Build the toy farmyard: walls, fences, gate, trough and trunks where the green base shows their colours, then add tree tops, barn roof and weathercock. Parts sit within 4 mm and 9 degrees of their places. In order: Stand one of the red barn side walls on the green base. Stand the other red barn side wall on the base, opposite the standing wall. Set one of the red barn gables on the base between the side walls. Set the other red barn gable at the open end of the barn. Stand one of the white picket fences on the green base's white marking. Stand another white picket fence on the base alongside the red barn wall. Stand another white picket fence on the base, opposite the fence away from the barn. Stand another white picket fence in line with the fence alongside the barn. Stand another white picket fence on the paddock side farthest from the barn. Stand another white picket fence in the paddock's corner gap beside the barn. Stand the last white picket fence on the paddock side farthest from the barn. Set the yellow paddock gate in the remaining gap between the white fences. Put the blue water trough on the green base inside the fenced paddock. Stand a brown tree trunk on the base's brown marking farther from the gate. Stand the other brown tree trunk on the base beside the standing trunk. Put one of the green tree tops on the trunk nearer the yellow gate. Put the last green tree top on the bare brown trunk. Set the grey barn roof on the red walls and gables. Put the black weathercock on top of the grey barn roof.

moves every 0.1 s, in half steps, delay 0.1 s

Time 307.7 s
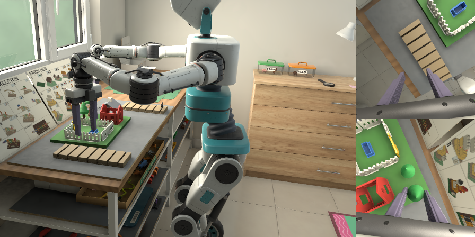C519 R390627670486598484424500565047e470564705 L420616542500600500557500582062e478559496

hold
hold
R500510498
R498520498
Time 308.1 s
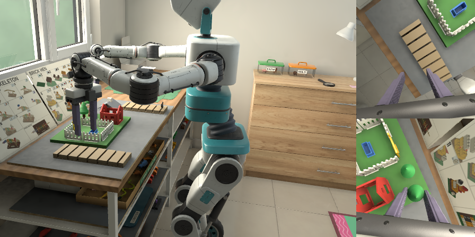C519 R390627670486598484424500565047e470564705 L420616542500600500557500582062e478559496

R498526498
R500524500
R500520500
R500518500
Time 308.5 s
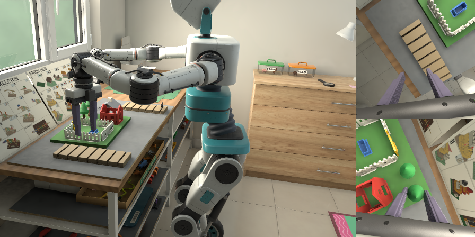C519 R390633670487598484424500565047e470566704 L420616542500600500557500582062e478559495

R500518500
R500518500
R500510500
hold
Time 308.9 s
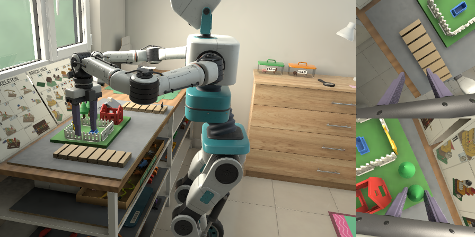C519 R389636670486598484424500565047e470568704 L420616542500600500557500582062e478559495

hold
hold
R500502500500500500516
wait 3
R500496500
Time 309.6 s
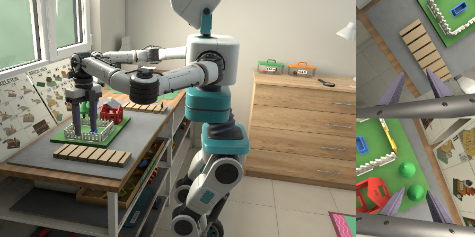C519 R390636670487598484424500565063e470568704 L420616542500600500557500582062e478559495

R500478500
R500458500
R500444500
R500440500
